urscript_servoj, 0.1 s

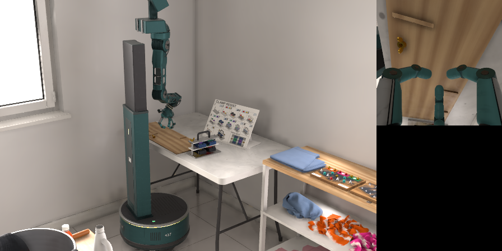R joints -38 -11 89 28 -107 46, 180 138 73, 0 -2 -100, 99 -12 0, 34, tips 0 -26 136, 21 12 137, -22 13 136. Torso joints 842. Base. Camera -1181 -3129 1288, 40 86 -32, 90 -43 0
servoj([-0.6670, -0.1943, 1.5468, 0.4811, -1.8603, 0.8091])
rq_move(196)
set_thumb([0.000, -0.026, 0.136])
set_index([0.021, 0.012, 0.137])
set_middle([-0.022, 0.013, 0.136])
set_torso([0.842])
set_base([0.000, 0.000, 0.0000])

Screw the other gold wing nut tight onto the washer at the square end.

servoj([-0.8751, -0.2610, 1.5551, 0.5704, -1.7060, 0.9460])
set_index([0.022, 0.013, 0.137])
set_base([0.000, 0.000, -0.0002])
